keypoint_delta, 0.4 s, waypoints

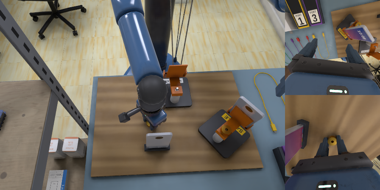R 20 650 254, 0 100 0, -58 0 81, 29. L 387 423 233, -2 99 -10, -95 2 31, 94. Base. Camera 1509, -1 87 49, 100 1 0

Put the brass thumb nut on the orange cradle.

R523410524503499513497500485 B500500500
